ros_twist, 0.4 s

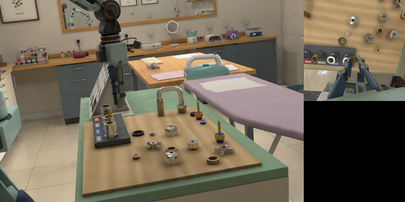R 449 -20 168, 1 -1 -100, 32 -95 1, 20. Base. Camera 365 -1171 436, 16 96 -24, 98 -19 -10

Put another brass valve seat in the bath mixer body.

twist: {linear: {x: -0.066, y: 0.212, z: -0.028}, angular: {x: 0.00, y: 0.00, z: 0.00}}
gripper: {position: 0.011}
cmd_vel: {linear: {x: 0.000, y: 0.000}, angular: {z: 0.000}}
